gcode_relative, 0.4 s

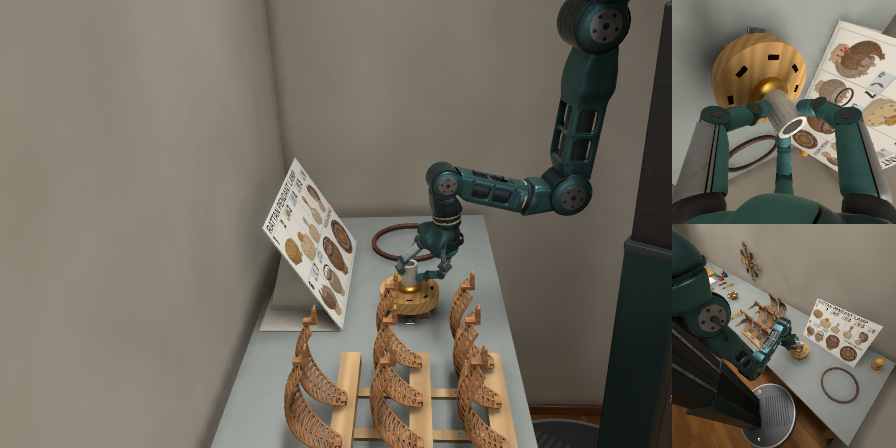R 351 225 109, 57 14 -81, 78 20 59, 35, tips 0 -25 151, 22 13 152, -22 13 151. Base. Camera -406 1245 855, 62 -65 -44, -74 -67 -7

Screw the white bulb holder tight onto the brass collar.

G91 G1 X0.7 Y4.0 Z-0.2 A0.2 B0.2 C-47.9 S19.9
M100 (index) -0.5 1.0 0.0
M100 (middle) 0.0 0.0 -0.9
